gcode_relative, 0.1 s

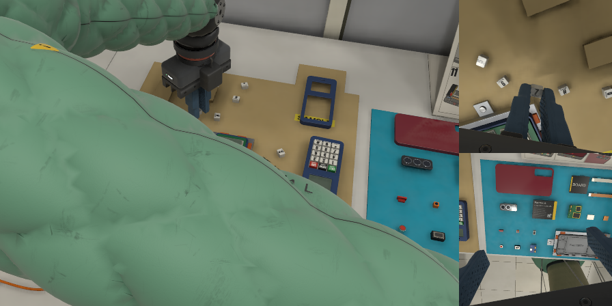R 593 81 1110, 0 0 -100, 0 -100 0, 110. L 704 541 855, 0 0 -100, 64 -77 0, 13. Base. Camera 98 546 1458, 64 -7 -77, -8 -100 2

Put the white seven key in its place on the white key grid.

T2 G91 G1 X-16.8 Y-0.8 Z4.3 A0.0 B-0.1 C-6.5 S10.9
